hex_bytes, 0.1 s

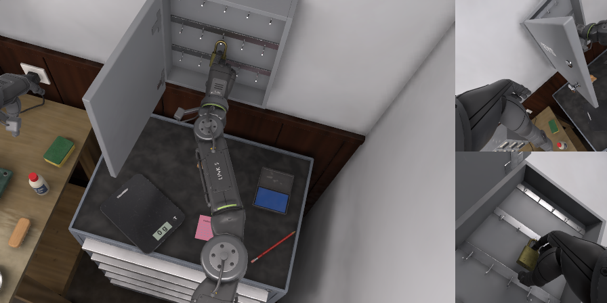R 53 918 690, 7 55 83, 18 -83 54, 26, tips 13 17 104, 13 75 106, 5 36 59, -8 34 53, -17 33 48. L -323 776 455, 0 100 0, -26 0 -97, 81, tips 13 10 103, 18 -89 104, 3 -89 105, -11 -90 102, -24 -88 86. Camera 1351, 8 89 44, 100 -9 0

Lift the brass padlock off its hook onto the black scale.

8008098027E47FA7F48E1800800800800800800800800800800800800800800800800800800800800800000800800800800800800800800800800800800800800800
